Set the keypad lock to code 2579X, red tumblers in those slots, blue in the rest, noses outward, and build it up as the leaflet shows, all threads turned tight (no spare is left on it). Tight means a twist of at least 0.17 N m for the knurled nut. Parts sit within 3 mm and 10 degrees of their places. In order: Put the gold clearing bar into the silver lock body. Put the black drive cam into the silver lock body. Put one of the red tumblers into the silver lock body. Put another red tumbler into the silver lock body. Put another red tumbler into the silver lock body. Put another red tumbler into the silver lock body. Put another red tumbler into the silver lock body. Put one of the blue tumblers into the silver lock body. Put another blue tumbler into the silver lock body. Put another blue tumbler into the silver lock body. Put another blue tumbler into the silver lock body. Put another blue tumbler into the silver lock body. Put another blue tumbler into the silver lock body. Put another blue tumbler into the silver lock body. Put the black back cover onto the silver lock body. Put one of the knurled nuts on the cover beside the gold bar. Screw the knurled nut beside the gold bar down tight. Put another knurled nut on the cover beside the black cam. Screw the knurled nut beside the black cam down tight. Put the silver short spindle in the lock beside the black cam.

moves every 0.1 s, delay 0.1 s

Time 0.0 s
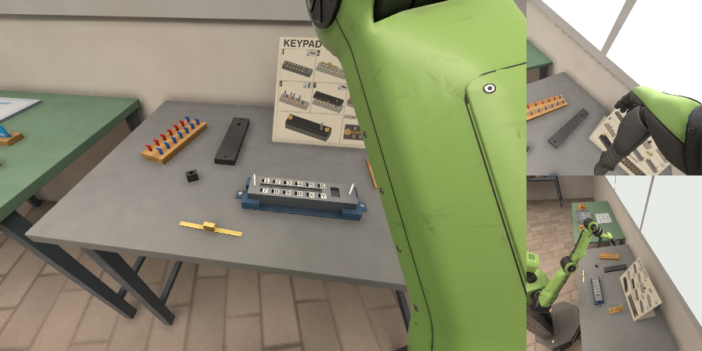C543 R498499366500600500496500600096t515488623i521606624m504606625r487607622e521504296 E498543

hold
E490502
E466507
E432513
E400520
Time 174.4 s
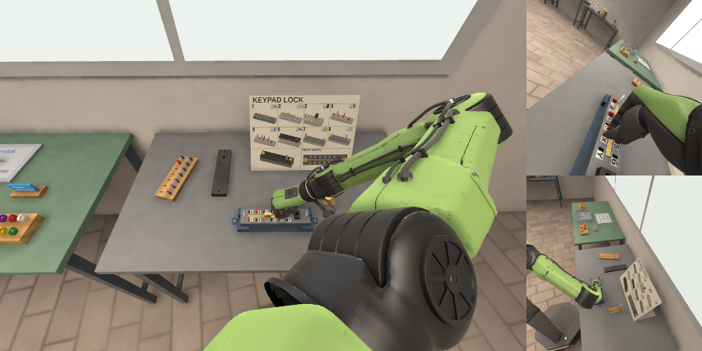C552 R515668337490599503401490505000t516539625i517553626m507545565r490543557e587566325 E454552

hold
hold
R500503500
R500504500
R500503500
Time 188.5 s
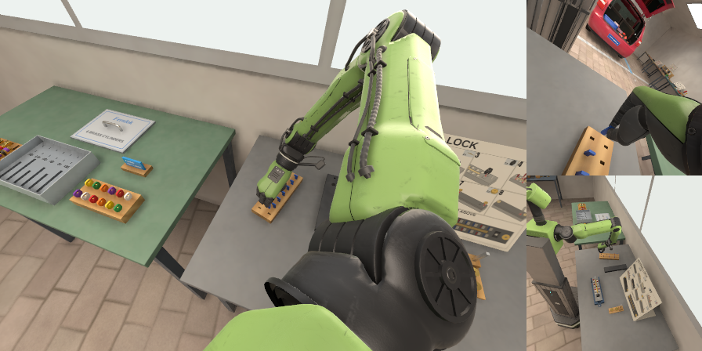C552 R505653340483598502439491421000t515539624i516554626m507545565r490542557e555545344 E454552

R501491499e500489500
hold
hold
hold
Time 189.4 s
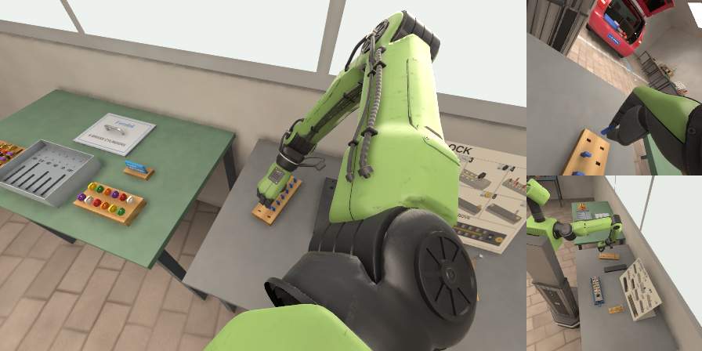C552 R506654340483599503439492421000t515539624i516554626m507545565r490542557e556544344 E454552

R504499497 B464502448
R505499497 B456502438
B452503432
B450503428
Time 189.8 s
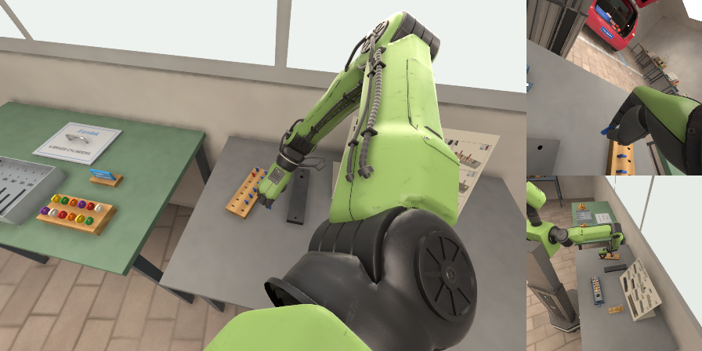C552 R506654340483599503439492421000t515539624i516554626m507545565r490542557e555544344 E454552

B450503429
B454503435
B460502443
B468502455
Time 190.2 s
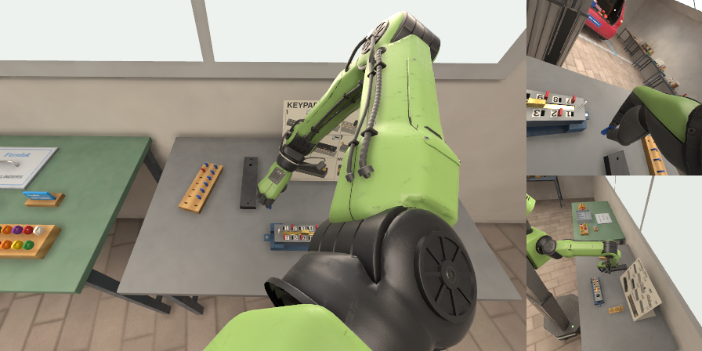C552 R506654340483598503439492421000t515539624i516554626m507545565r490542557e555544344 E454552

R497500501 B478501470
B490501486
R496500501
hold
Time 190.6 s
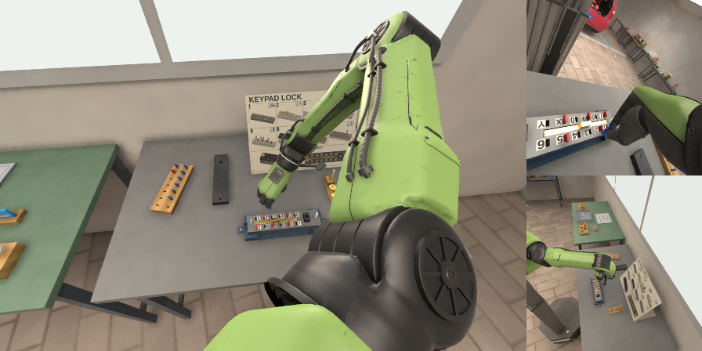C552 R506654340483598503439492421000t515539624i516554626m507545565r490542557e554544345 E454552

hold
hold
hold
hold
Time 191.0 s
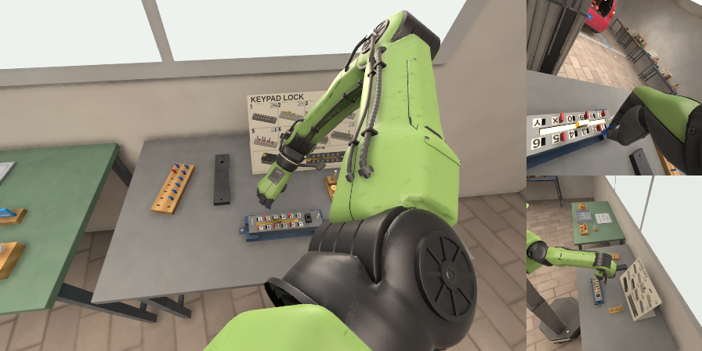C552 R506654340483599503439492421000t515539624i516554626m507545565r490542557e555544344 E454552

hold
R495498506502502500500
R491495511505505501500
R486492516508508502500
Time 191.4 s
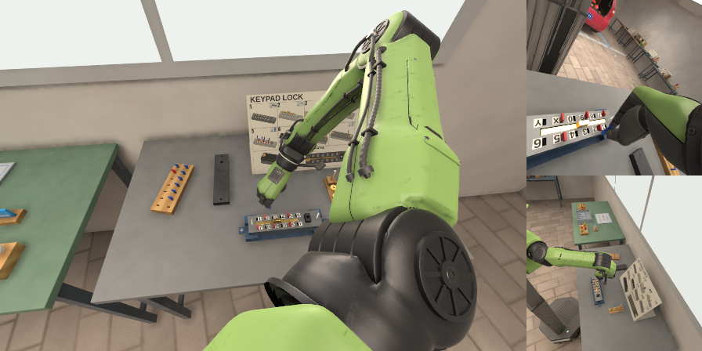C552 R505653341483599504438493422000t515539624i516554626m507545565r490542557e555544344 E454552

R483490519510511503500
R482489519510513503500
R484490517508514503500
R487491512506515503500
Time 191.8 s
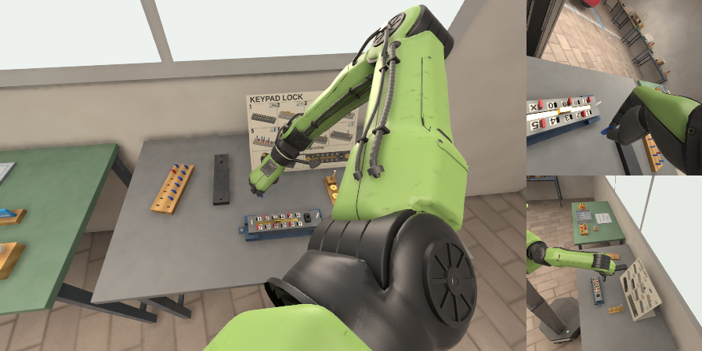C552 R499649349482596519428500431000t515539624i516554626m507545565r490542557e559542343 E454552

R489493507505516503500
R492495502503517503500
R495498497500517503500
R497500491497516502500
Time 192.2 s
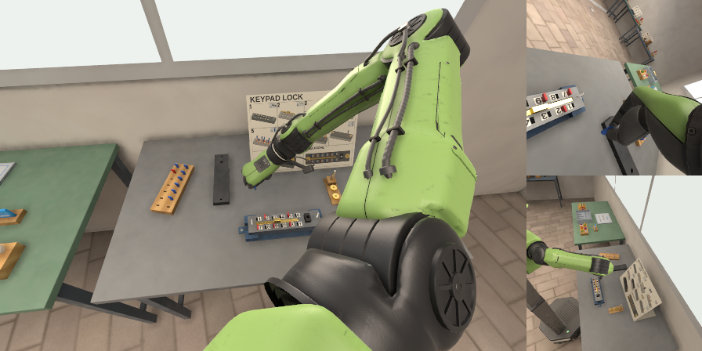C552 R494646353484594530414501450000t515539624i516554626m507545565r490542557e564543340 E454552

R499503487496515502500
R500505483494515502500
R502507479492515502500
R504508476491514501500
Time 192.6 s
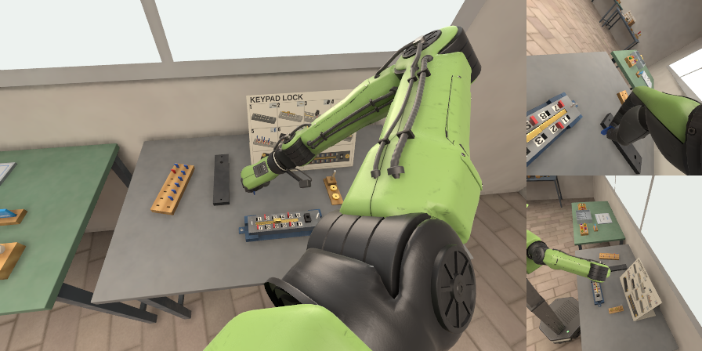C552 R494647348488595527404496471000t515539624i516554626m507545565r490542557e570548338 E454552

R504507475491513501500
R504506478492510501500
R503504483494507500500
R502502491497504500500
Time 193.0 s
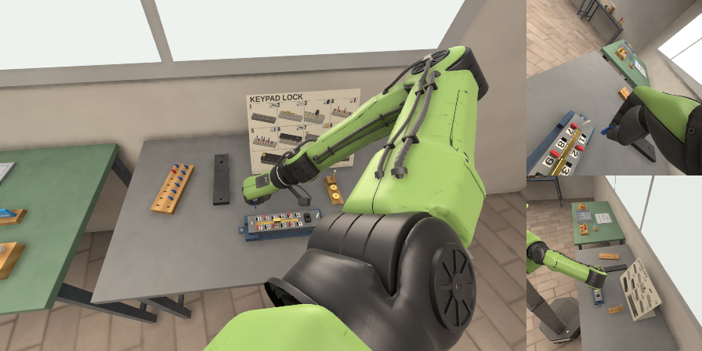C552 R495650339490598518401492489000t515539624i516554626m507545565r490542557e575553335 E454552

hold
R500500499
hold
hold
R501501500499502501500
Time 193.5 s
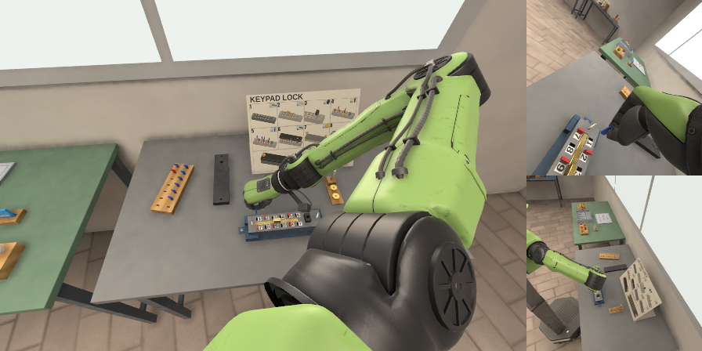C552 R496651335491598515401492494000t515539624i516554626m507545565r490542557e577555334 E454552

R502502499499503502500
hold
R501500500500501501500
hold
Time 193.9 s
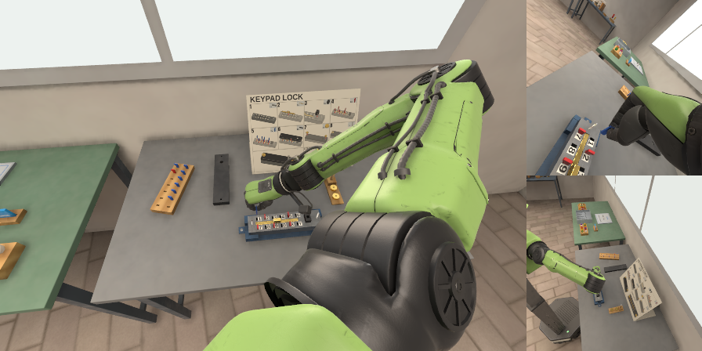C552 R496652335489598514401490497000t515539624i516554626m507545565r490542557e579557333 E454552

hold
hold
R500505499e499505501
R500513499e499513501
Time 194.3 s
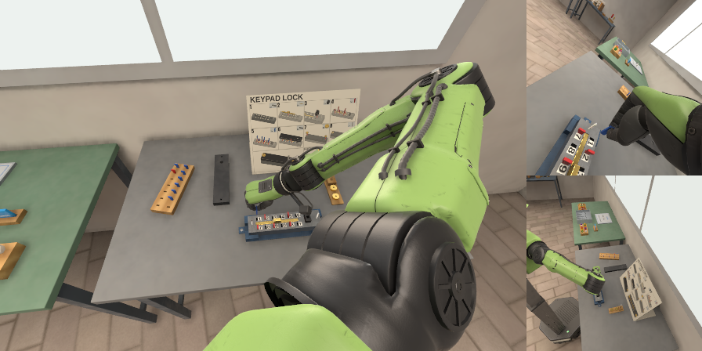C552 R496652335489598514401489497000t515539624i516554626m507545565r490542557e579557332 E454552

R499520500e500520500
R499521500e499521501
R499517500e499516501
hold
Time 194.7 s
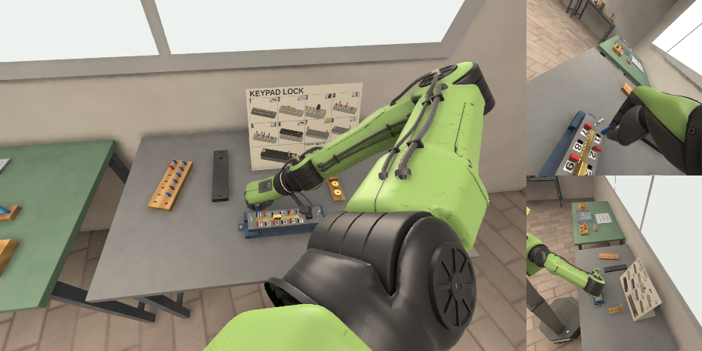C552 R496652335489598514401489497000t515539624i516554626m507545565r490542557e579558332 E454552

hold
hold
hold
R500501500t502507498i501492497
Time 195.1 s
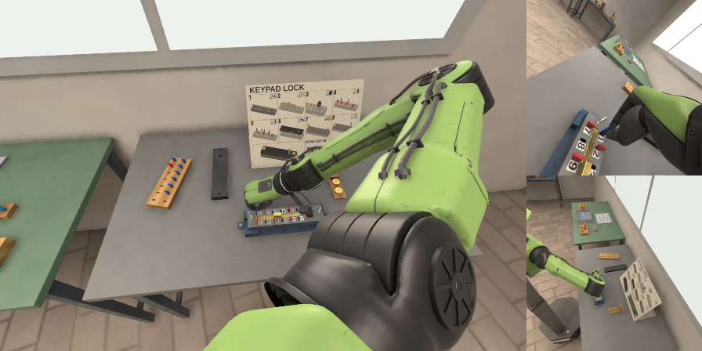C552 R496652335489598514401490497000t515539624i516554626m507545565r490542557e579557333 E454552

hold
R500501500
R501501500501500501500
hold
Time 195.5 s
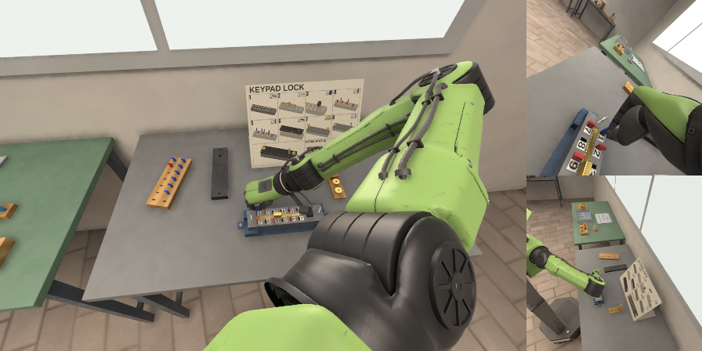C552 R496652335489598514401489497000t515539624i516553625m507545565r490542557e579557332 E454552

R500500501500500501500
hold
R500500500
hold
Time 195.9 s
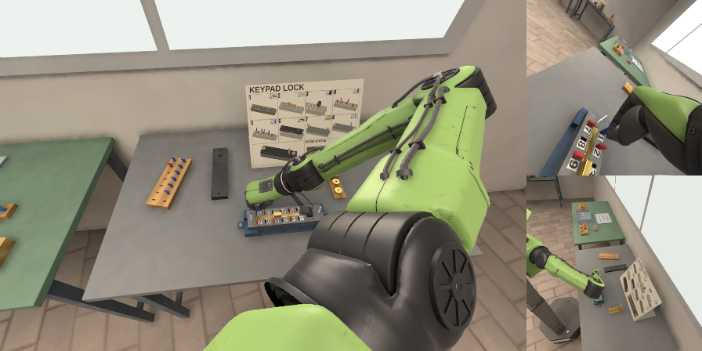C552 R496652335488598515401488497000t515539624i516553625m507545565r490542557e580558332 E454552

hold
R500499500501500500500
hold
hold
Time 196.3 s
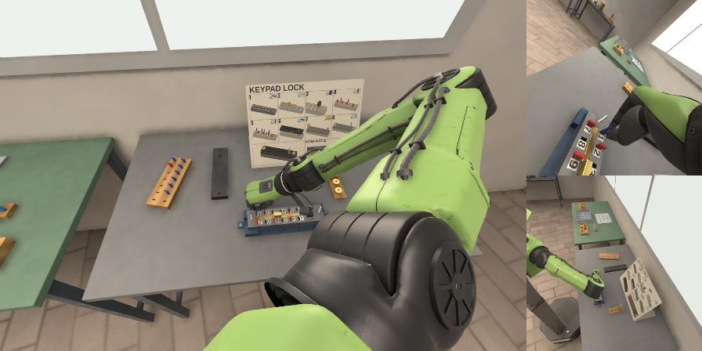C552 R496652335488598516401488497000t515539624i516553625m507545565r490542557e580559331 E454552

hold
R500501500
R500503500
R500504500
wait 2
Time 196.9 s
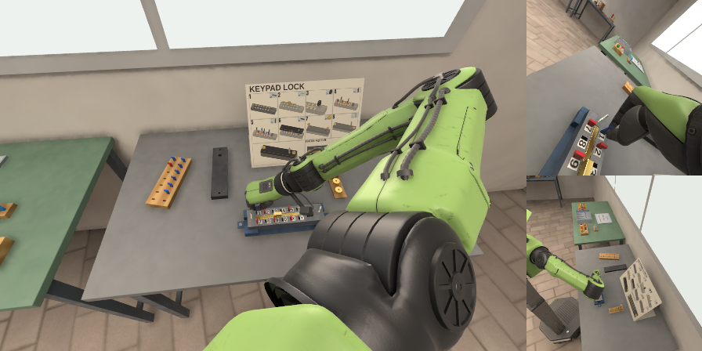C552 R496652335488598516401488497000t515539624i516553625m507545565r490542557e581559331 E454552

hold
R500502499
R500507499e501508499
R500510500e501512499
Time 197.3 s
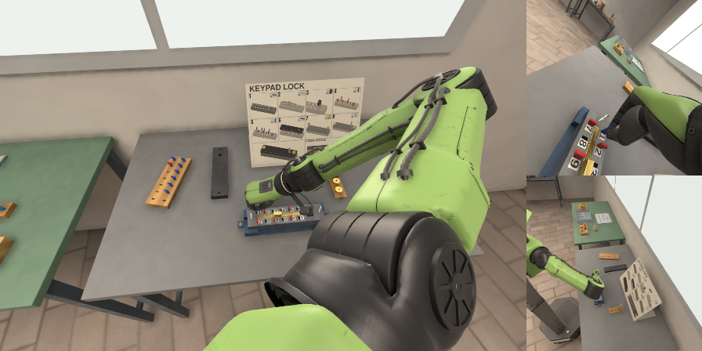C552 R496652335488598516401488497000t515539624i516553625m507545565r490542557e581559331 E454552

R499508500e500510500
hold
R500501500500500500500
hold
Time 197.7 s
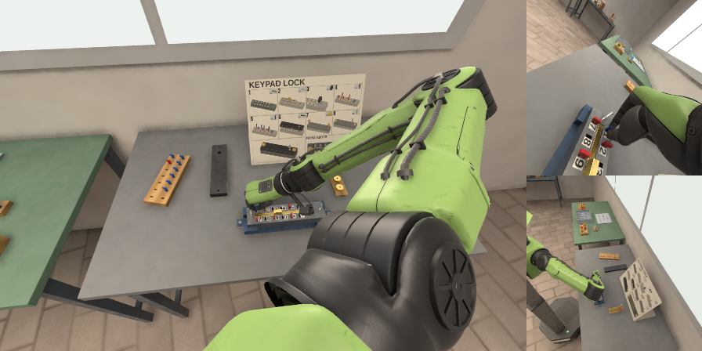C552 R496652335488598516401488497000t515539624i516554625m507545565r490542557e580559332 E454552

hold
Rt501505499i501494498
Rt500502499i500498499
Rt500499500i500501500
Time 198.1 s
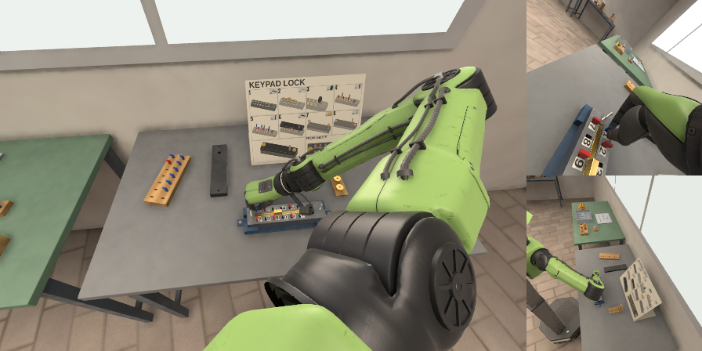C552 R496652335488598516401488497000t515539624i516554625m507545565r490542557e580559332 E454552

Rt500498500i500502500
Rt500496500i500503500
R501501501t500495500i499503499
Rt500495501i499502500
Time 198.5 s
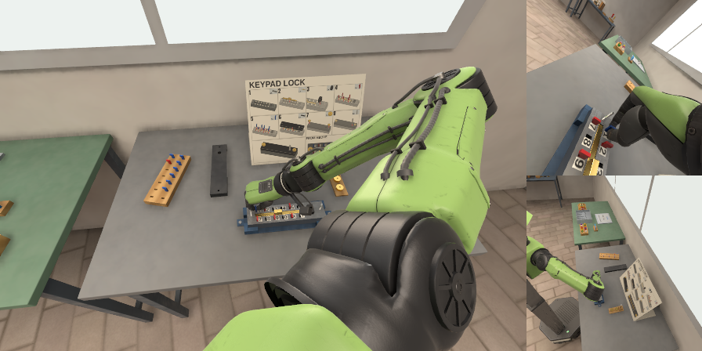C552 R496652335488598516401488497000t515539624i516556626m507545565r490542557e581559331 E454552

Rt500494501
Rt500494501i500501500
Rt500493502
hold
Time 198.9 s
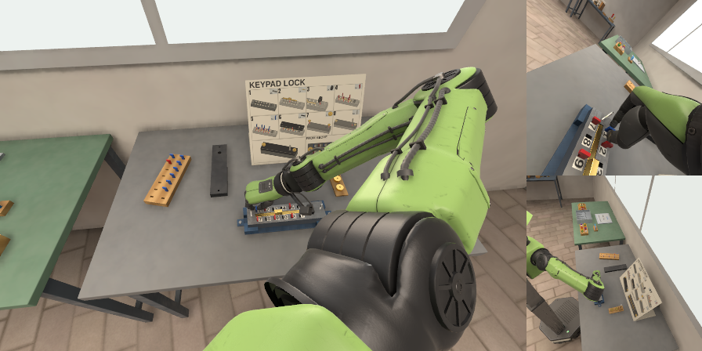C552 R496652335488598516401488497000t515537623i516558625m507545565r490542557e581559331 E454552

Rt501493501
Rt501493501
Rt501493501
Rt501493502
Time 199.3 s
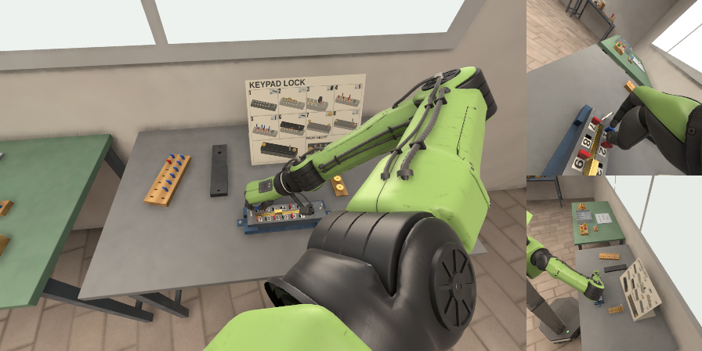C552 R496652335488598516401488497002t515535623i516559625m507545565r490542557e581559331 E454552

R501497500e501497499
R501490500e501490499
R501484500e502485499
R501485500t500501500m500500501r500500501e501485499
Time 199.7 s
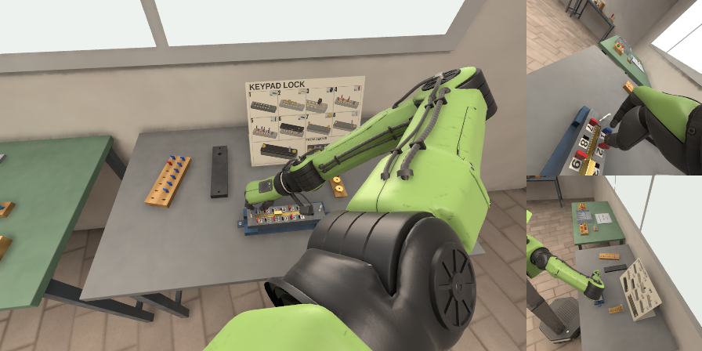C552 R496652335488598516401488497008t516529625i516559625m507545565r490542557e581560331 E454552

R500491500t500505499i500501500m500501503r500499505e501492499
Rm500499506r500499505
Rm500499504r500499506
R500500500r500499504
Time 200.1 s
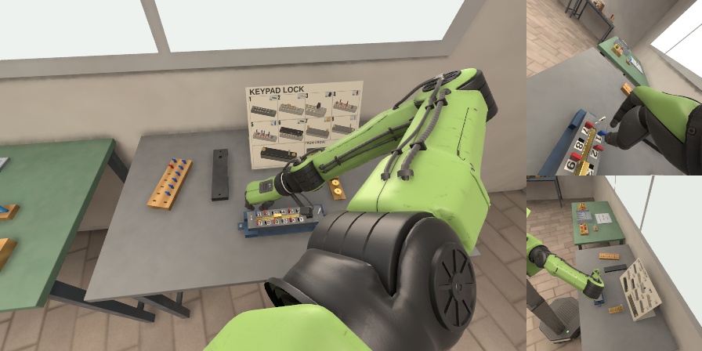C552 R496652335487598516401488497004t516533625i516560625m507544569r490541562e581559331 E454552

Rm500500502r500499503
Ri499501500
R499498505502498500500m499500502r500500501
R498497513504495500500i500501500m499500502
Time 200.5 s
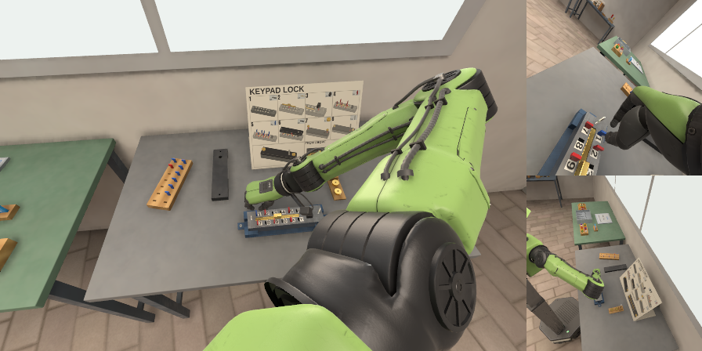C552 R496652335488598516401488497004t516533624i516560625m507544571r490540565e581559331 E454552

R497495522507491499500
R497493529509488498500m500500502
R497491531510486498500
R498491529509486498500
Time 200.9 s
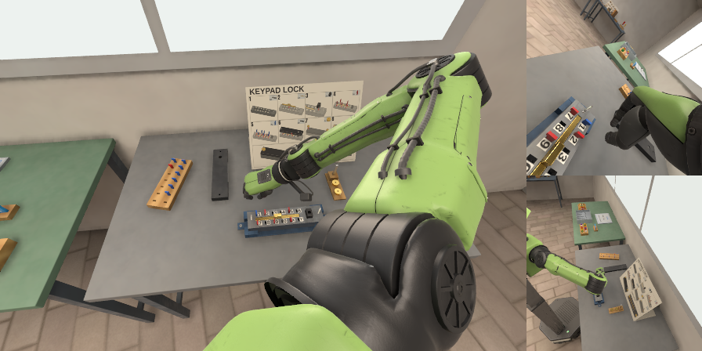C552 R495650346486596525402491482004t516533624i516561625m506544574r490540566e577554334 E454552

R500492525508485498500
R501493522506484498500
R503494518504483497500
R505496513502483496500
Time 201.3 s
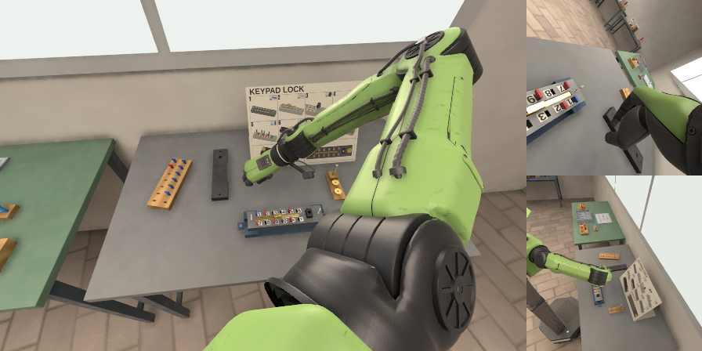C552 R495647355483594531408496462004t516533624i516561625m506544574r490540566e570547338 E454552

R507499508500484496500
R509502502498484497500
R512504497496484497500
R514505493494484496500
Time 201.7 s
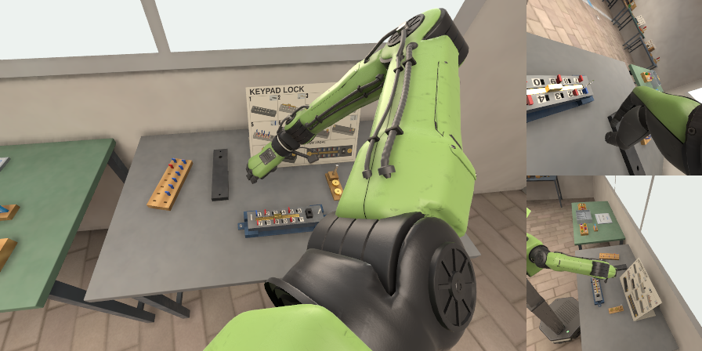C552 R498646359480595525421500438004t516533624i516561625m506544574r490540566e563542341 E454552

R516506489491486496500
R517508485490487496500
R516507485491489497500
R512505488492492498500
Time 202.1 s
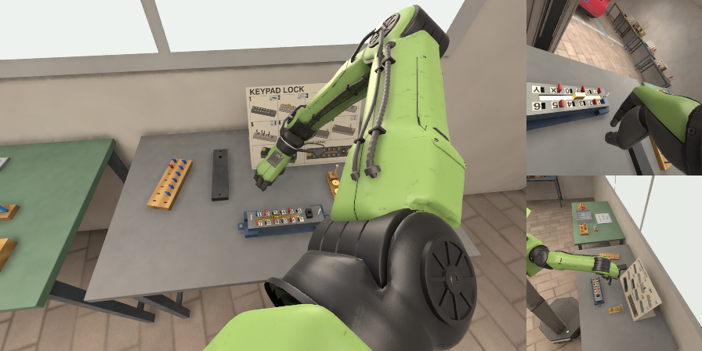C552 R505649353481598510435495424004t516533624i516561625m506544574r490540566e557542343 E454552

R507503492495496498500
hold
hold
hold
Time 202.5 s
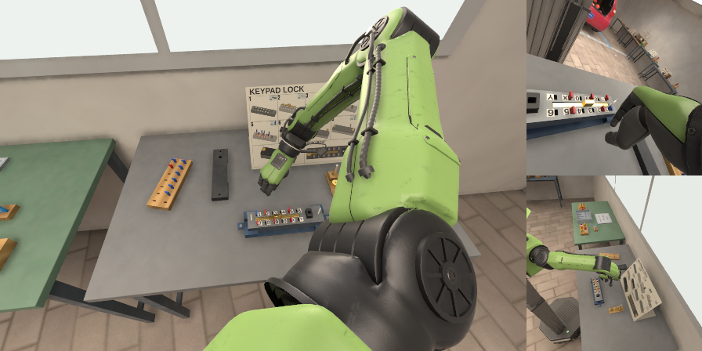C552 R508650350483598503440492421004t516533624i516561625m506544574r490540566e554543344 E454552

B502500503
B508500512
B517500526
B527501538
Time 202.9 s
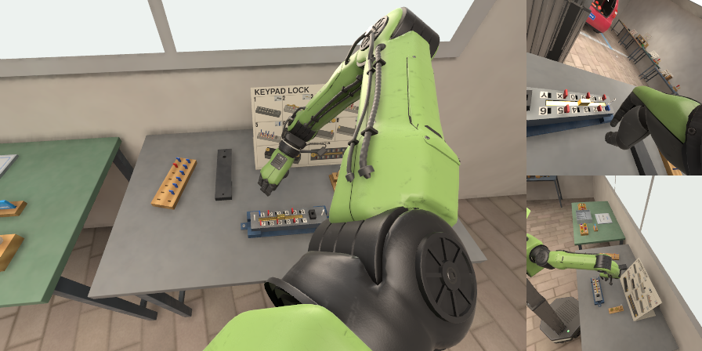C552 R507650351483598503439492421004t516533624i516561625m506544574r490540566e555543344 E454552

B535501547
R497500501 B540501554
B543501561
B545502565
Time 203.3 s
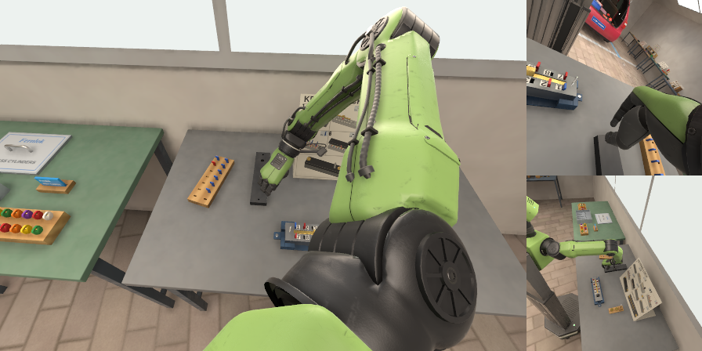C552 R507650350483598503439492421004t516533624i516561625m506544574r490540566e559543341 E454552

R499499499 B543501565
B539501559
B532500550
B524500538
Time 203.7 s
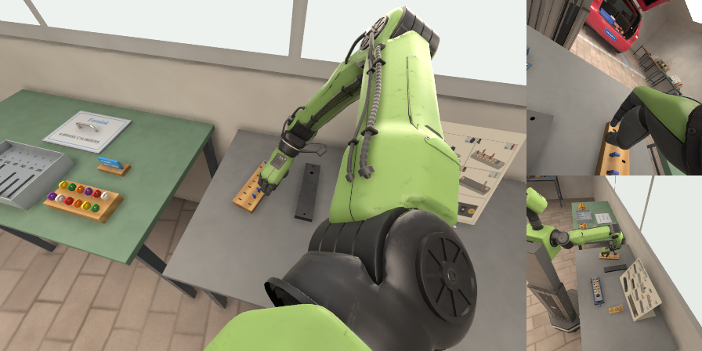C552 R508650350483599503439492421004t516533624i516561625m506544574r490540566e555543344 E454552

B514499523
R503499498
hold
R503499499
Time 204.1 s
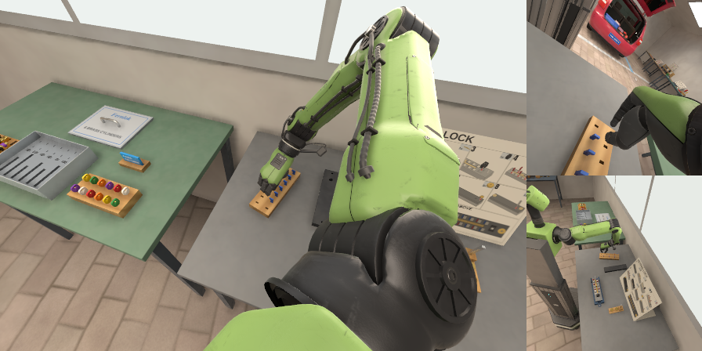C552 R508650350483599503439492421004t516533624i516561625m506544574r490540566e554543344 E454552

hold
hold
hold
hold
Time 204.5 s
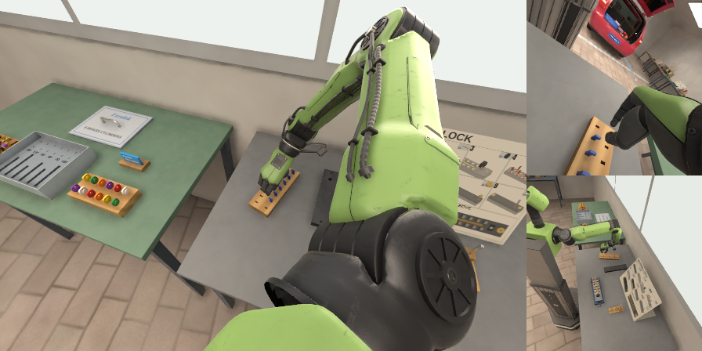C552 R508650350483599503439492421004t516533624i516561625m506544574r490540566e555543344 E454552

hold
hold
hold
R500501500 B500500500
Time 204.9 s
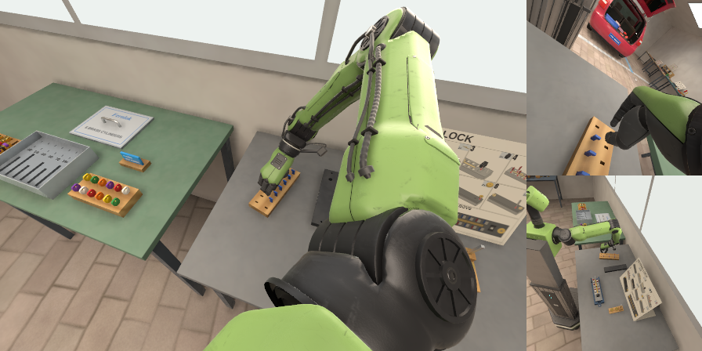C552 R508650350483598503439492421004t516533624i516561625m506544574r490540566e554543344 E454552

hold
hold
hold
hold
R500503500
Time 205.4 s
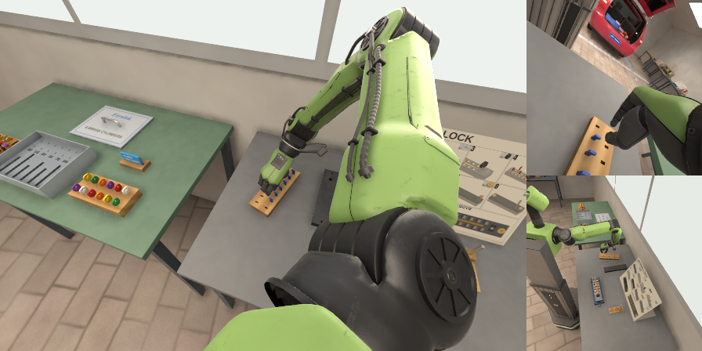C552 R508650350483599503439492421004t516533624i516561625m506544574r490540566e554543344 E454552

R500509500e501510500
R500517500e501517500
R500523500e501522500
R500524500e500523500
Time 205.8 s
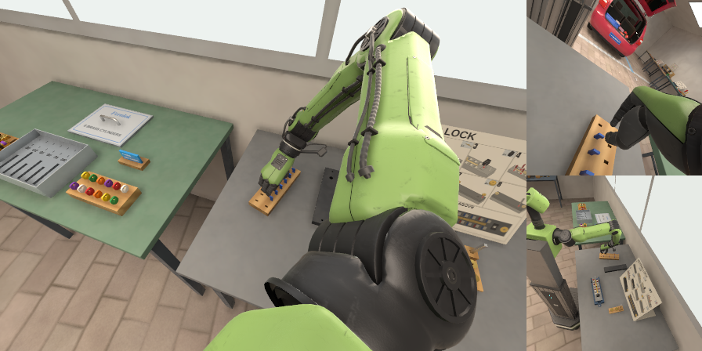C552 R508651350483598503439492421004t516533624i516561625m506544574r490540566e554543344 E454552

R499520500e500520500
R499511500e500513500
hold
hold
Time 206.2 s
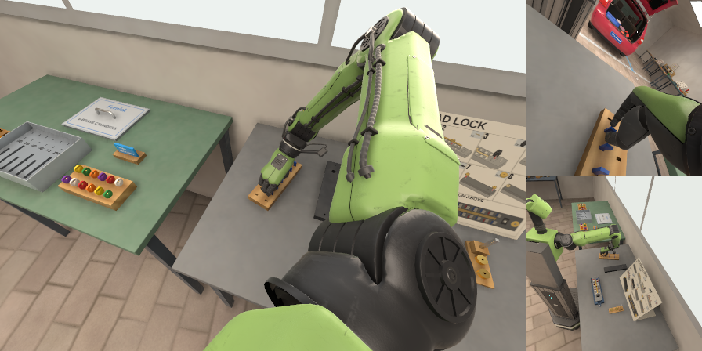C552 R508650350483599503439492421004t516533624i516561625m506544574r490540566e554543344 E454552

hold
hold
Rt499504500i500497500
Rt499505500i500496500
Rt500505500i500496500
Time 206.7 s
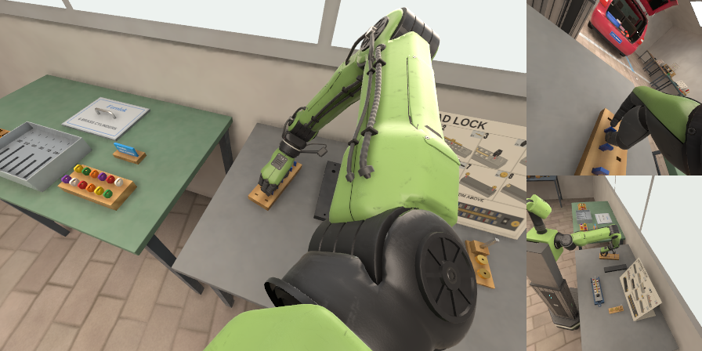C552 R508650350483598503439492421004t516533624i516561625m506544574r490540566e554543344 E454552

Rt500505500i500496500
R500500500t500504500i500496500
hold
Rt501504498i501496498m500499499
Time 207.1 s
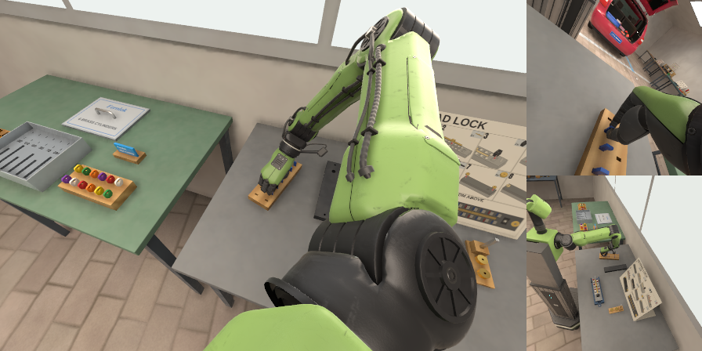C552 R508650350483598503439492421000t515539625i516556626m506544574r490540566e554543344 E454552

Rt501507497i501493497m500500497r500500497
hold
Rt500507498i501493498m500500497r500500497
Rm500500497r500500497
